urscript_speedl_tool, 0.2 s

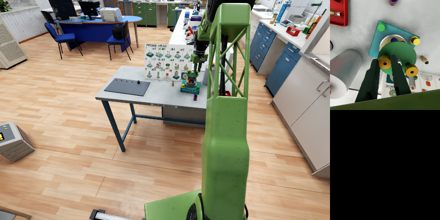R 239 521 962, 0 100 0, -93 0 -36, 23. Base. Camera 679, 0 69 73, 100 0 0

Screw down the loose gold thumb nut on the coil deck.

speedl(in_tool([0.002, 0.000, 0.001, 0.00, 0.00, 0.03]), a=5)
rq_move(212)
set_base([0.000, 0.000, 0.00])
